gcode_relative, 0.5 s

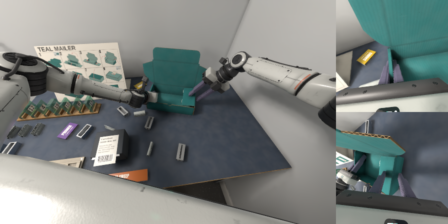R 617 -36 73, 5 53 -84, 2 -85 -53, 45. L 650 223 20, 81 3 -58, 1 -100 -2, 9. Base. Head 12 52. Camera 142 16 511, 60 13 -79, 21 -98 0

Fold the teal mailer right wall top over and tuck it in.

T1 G91 G1 X11.0 Y9.8 Z-5.8 A-14.4 B-13.8 C-3.8 S47.5
T2 G91 G1 X0.0 Y0.0 Z0.0 A0.0 B0.0 C0.0 S0.0
